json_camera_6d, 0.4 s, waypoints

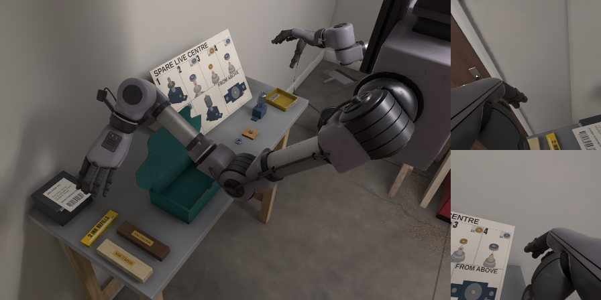R 216 -358 1380, -56 54 63, -47 -83 30, 96, tips 15 -12 123, 26 105 124, 5 106 125, -16 106 122, -40 102 103. L -313 51 922, -32 60 73, 35 -64 68, 96, tips 15 12 123, 26 -105 124, 5 -106 125, -16 -106 122, -40 -102 103. Base. Camera 945, 5 -72 -69
{"right": {"position": [0.216, -0.358, 1.380], "rotation": [-0.683, 0.125, -0.720, -0.467, -0.833, 0.298], "gripper": 0.096, "thumb": [0.015, -0.012, 0.123], "index": [0.026, 0.105, 0.124], "middle": [0.005, 0.106, 0.125], "ring": [-0.016, 0.106, 0.122], "little": [-0.040, 0.102, 0.103]}, "left": {"position": [-0.313, 0.051, 0.922], "rotation": [-0.878, -0.479, 0.009, 0.355, -0.638, 0.684], "gripper": 0.096, "thumb": [0.015, 0.012, 0.123], "index": [0.026, -0.105, 0.124], "middle": [0.005, -0.106, 0.125], "ring": [-0.016, -0.106, 0.122], "little": [-0.040, -0.102, 0.103]}, "base": [0.000, 0.000, 0.000]}

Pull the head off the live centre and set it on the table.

{"right": {"position": [0.216, -0.357, 1.380], "rotation": [-0.683, 0.124, -0.720, -0.466, -0.833, 0.298], "gripper": 0.096, "thumb": [0.015, -0.012, 0.123], "index": [0.026, 0.105, 0.124], "middle": [0.005, 0.106, 0.125], "ring": [-0.016, 0.106, 0.122], "little": [-0.040, 0.102, 0.103]}, "left": {"position": [-0.314, 0.052, 0.921], "rotation": [-0.878, -0.479, 0.009, 0.355, -0.637, 0.684], "gripper": 0.096, "thumb": [0.015, 0.012, 0.123], "index": [0.026, -0.105, 0.124], "middle": [0.005, -0.106, 0.125], "ring": [-0.016, -0.106, 0.122], "little": [-0.040, -0.102, 0.103]}, "base": [-0.025, 0.077, 0.004]}
